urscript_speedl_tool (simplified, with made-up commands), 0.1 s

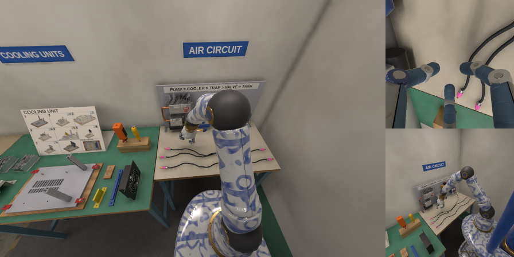R -34 643 532, -15 94 31, -37 24 -90, 36, tips 0 -26 147, 22 13 146, -23 13 147. Base. Camera 736, 0 72 69, 100 0 0

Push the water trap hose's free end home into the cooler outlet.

speedl(in_tool([-0.187, 0.123, 0.067, -0.42, -0.18, -0.37]), a=5)
rq_move(191)
set_thumb([0.000, 0.000, 0.000])
set_index([0.000, 0.000, 0.000])
set_middle([0.000, 0.000, 0.000])
set_base([0.000, 0.000, 0.00])
